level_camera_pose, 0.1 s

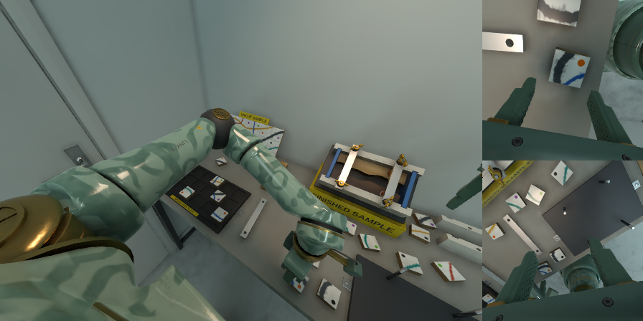R 401 238 143, -1 100 0, 52 0 -85, 64. L 144 489 154, -1 100 0, -70 0 -72, 64. Base. Head 36 39. Camera 544, 0 63 78, 100 0 0
R600559286499600500552500415064 L536622288499600500430500428064 B500500500 E500500

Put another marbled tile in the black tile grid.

L538624285500600499430499429064
